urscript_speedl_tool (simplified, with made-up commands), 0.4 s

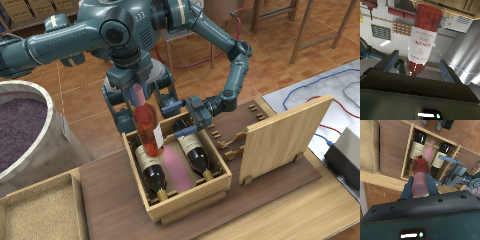R -156 463 471, -1 100 -1, 58 1 82, 29. L -84 609 499, -92 -1 -38, 38 0 -92, 104. Base. Camera 876, -7 77 64, 100 9 0

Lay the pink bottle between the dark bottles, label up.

right: speedl(in_tool([0.000, 0.000, 0.000, 0.00, 0.00, 0.00]), a=5)
right: rq_move(255)
left: speedl(in_tool([0.004, 0.001, 0.029, 0.01, -0.01, 0.00]), a=5)
left: rq_move(14)
set_base([0.000, 0.000, 0.000])
